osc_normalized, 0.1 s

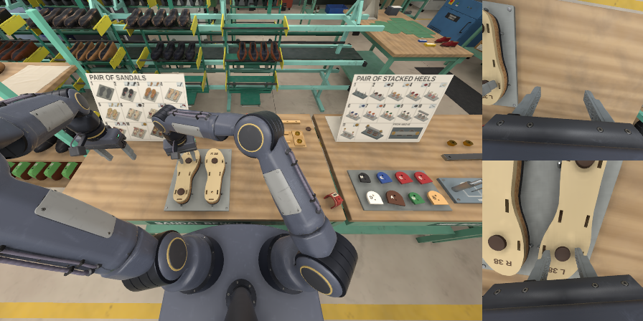R 431 230 58, 0 -1 -100, -27 96 -1, 42. L 382 440 147, 0 0 -100, -5 100 0, 76. Base. Head 0 56. Camera 44 2 626, 56 0 -83, 0 -100 0

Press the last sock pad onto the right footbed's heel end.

[0.004, -0.009, 0.032, 0.000, 0.000, 0.000, 0.23, 0.000, 0.000, 0.000, 0.000, 0.000, 0.000, -0.37, 0.000, 0.000, 0.000, 0.000, 0.000]
